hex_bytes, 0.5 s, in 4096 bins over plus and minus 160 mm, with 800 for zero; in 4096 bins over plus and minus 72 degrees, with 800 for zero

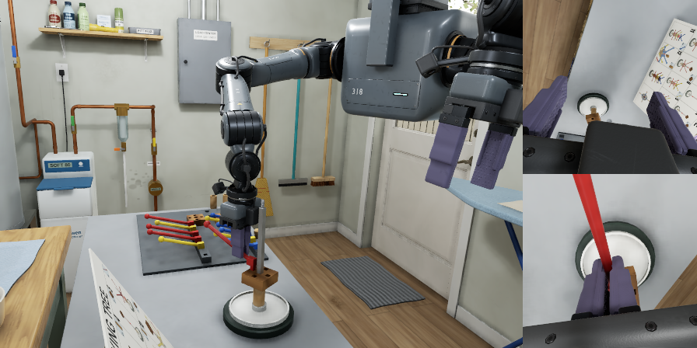R -34 399 847, 0 100 1, 60 -1 80, 8. L 262 117 486, -16 99 -1, -84 -14 -53, 94. Base. Camera 550, 1 24 97, 100 -4 0

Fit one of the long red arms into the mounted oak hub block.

8007FF888800800800B83800800800800800800000800800800
